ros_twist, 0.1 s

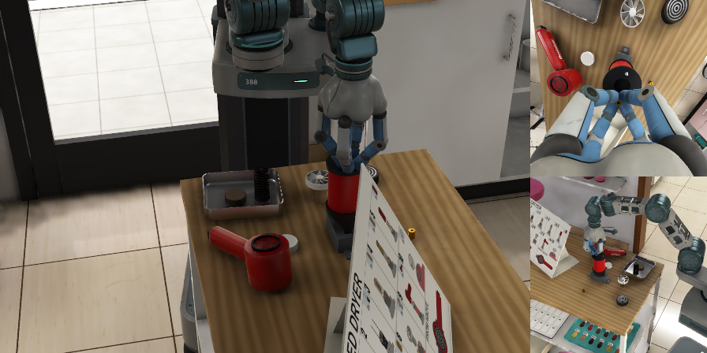R 658 165 181, 0 0 -100, 30 95 0, 6, tips 0 -12 156, 12 0 156, 0 13 156, -13 0 157. Base. Camera 1844 56 901, -84 -2 -53, -1 100 -3

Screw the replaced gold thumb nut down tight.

twist: {linear: {x: -0.004, y: 0.002, z: -0.002}, angular: {x: 0.00, y: 0.00, z: -2.07}}
gripper: {position: 0.000}
thumb: {thumb_x: 0.000, thumb_y: 0.000, thumb_z: 0.000}
index: {index_x: 0.000, index_y: 0.000, index_z: 0.000}
middle: {middle_x: 0.000, middle_y: 0.000, middle_z: 0.000}
ring: {ring_x: 0.000, ring_y: 0.000, ring_z: 0.000}
cmd_vel: {linear: {x: 0.000, y: 0.000}, angular: {z: 0.00}}
